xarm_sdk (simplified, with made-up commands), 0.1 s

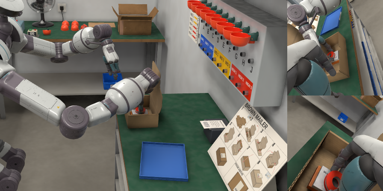R 805 -21 53, 0 2 -100, -2 100 2, 41, tips 21 20 153, 30 81 154, 6 83 154. L 674 171 173, 15 6 -99, -36 93 0, 27, tips 21 -25 153, 22 -91 155, 8 -54 93. Base. Camera 543 -1820 952, 14 90 -41, 99 -14 4
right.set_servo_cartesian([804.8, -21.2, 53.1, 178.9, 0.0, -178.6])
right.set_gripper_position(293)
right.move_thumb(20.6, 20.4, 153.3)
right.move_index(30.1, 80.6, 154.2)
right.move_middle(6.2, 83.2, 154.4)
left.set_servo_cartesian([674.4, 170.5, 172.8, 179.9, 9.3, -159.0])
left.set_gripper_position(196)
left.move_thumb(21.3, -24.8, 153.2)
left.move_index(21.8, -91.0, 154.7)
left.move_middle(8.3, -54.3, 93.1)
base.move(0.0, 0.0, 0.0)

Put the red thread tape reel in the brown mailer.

right.set_servo_cartesian([804.8, -21.3, 49.1, 179.2, -0.1, -178.6])
right.set_gripper_position(284)
right.move_thumb(20.6, 19.4, 153.3)
right.move_index(30.1, 81.6, 154.2)
right.move_middle(6.2, 84.2, 154.4)
left.set_servo_cartesian([675.0, 170.5, 172.8, 179.9, 9.2, -159.0])
left.set_gripper_position(198)
left.move_thumb(21.6, -25.6, 153.0)
left.move_index(21.6, -90.6, 154.5)
left.move_middle(8.1, -55.0, 93.7)
